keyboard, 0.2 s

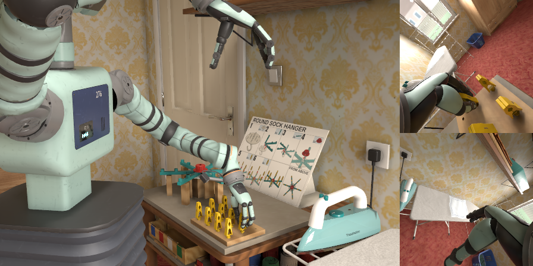R 73 30 759, 0 100 0, 98 0 -20, 81, tips 13 -10 103, 18 89 104, 3 90 105. L 106 501 1117, 0 100 0, -53 0 85, 8, tips 12 -29 105, 18 -49 106, 3 -50 105. Base. Camera 567, -1 20 98, 100 3 0

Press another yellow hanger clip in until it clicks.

L> a1 r25 w10 x8 thumb 1 -7 -3 index 0 5 -2 middle 0 2 -1
